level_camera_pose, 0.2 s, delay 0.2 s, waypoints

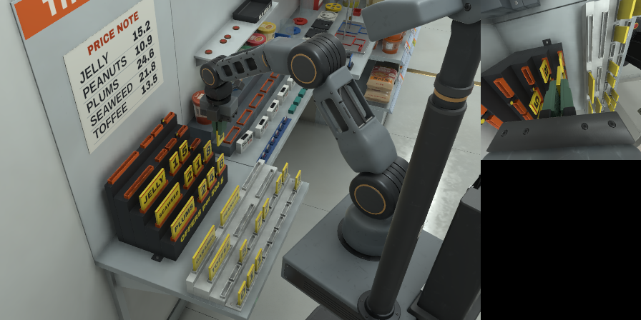R -62 862 1127, 0 100 1, 92 0 -40, 5. Base. Camera 1897, 0 66 75, 100 0 0
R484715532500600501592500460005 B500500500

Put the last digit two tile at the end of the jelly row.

R467718538500600501592501460000
